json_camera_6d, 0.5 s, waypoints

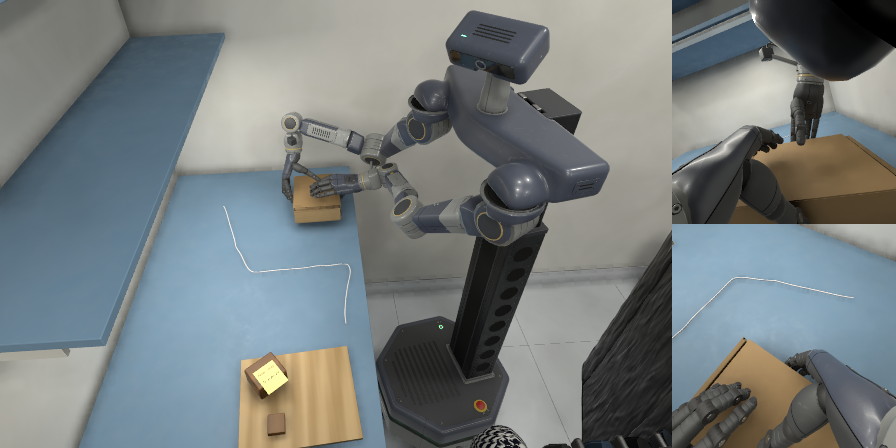R -111 -124 1559, 61 73 30, -79 59 17, 96, tips 15 -13 123, 21 107 123, 4 108 125, -13 107 121, -28 104 102. L -32 -114 1545, -56 40 72, 82 20 53, 96, tips 15 15 122, 21 -106 124, 4 -106 125, -12 -107 122, -28 -103 103. Base. Camera 1026, -3 -74 -67
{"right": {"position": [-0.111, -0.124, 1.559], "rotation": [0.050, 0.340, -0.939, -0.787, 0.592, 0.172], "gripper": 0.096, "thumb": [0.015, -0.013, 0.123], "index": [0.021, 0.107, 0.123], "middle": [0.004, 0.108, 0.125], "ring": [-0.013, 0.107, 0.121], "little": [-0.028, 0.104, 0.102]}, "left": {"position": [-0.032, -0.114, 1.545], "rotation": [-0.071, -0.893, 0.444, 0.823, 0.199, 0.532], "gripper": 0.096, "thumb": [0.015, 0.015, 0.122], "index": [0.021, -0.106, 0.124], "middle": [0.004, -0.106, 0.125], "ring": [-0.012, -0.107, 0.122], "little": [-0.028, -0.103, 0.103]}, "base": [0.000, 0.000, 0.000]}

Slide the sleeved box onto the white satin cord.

{"right": {"position": [-0.113, -0.113, 1.546], "rotation": [0.056, 0.338, -0.940, -0.785, 0.596, 0.168], "gripper": 0.091, "thumb": [0.015, -0.012, 0.123], "index": [0.021, 0.102, 0.125], "middle": [0.004, 0.102, 0.126], "ring": [-0.013, 0.107, 0.122], "little": [-0.028, 0.103, 0.103]}, "left": {"position": [-0.038, -0.103, 1.531], "rotation": [-0.073, -0.893, 0.444, 0.819, 0.201, 0.537], "gripper": 0.090, "thumb": [0.016, 0.003, 0.125], "index": [0.021, -0.105, 0.124], "middle": [0.004, -0.106, 0.125], "ring": [-0.012, -0.107, 0.121], "little": [-0.028, -0.105, 0.102]}, "base": [0.001, 0.000, 0.000]}
